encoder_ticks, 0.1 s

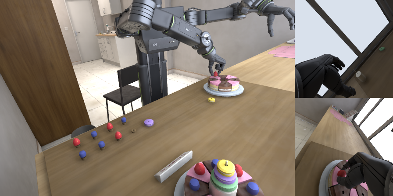R joints 101 4 -116 103 77 -28 35, 386 157 84, -6 1 -100, 26 97 0, 9, tips 13 25 104, 13 54 105, 6 38 53, -9 36 47, -18 35 43. L joints 95 80 -84 122 51 -59 55, 543 331 271, 37 2 -93, -93 -5 -37, 60, tips 13 -3 105, 17 -76 105, 4 -75 105, -10 -76 102, -23 -77 91. Torso joints 683. Base. Camera 1001 -426 369, -85 28 -44, 36 93 -11
3199,2095,724,3219,2920,1728,2451,9,13,25,104,13,54,105,6,38,53,-9,36,47,-18,35,43,3125,2954,1094,3432,2627,1378,2678,60,13,-3,105,17,-76,105,4,-75,105,-10,-76,102,-23,-77,91,683,0,0,2048

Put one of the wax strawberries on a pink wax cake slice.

3194,2094,722,3218,2911,1729,2456,0,14,36,101,15,44,102,6,38,53,-9,36,47,-18,35,43,3125,2954,1094,3432,2627,1378,2678,60,13,-3,105,17,-76,105,4,-75,105,-10,-76,102,-23,-77,91,683,0,0,2048
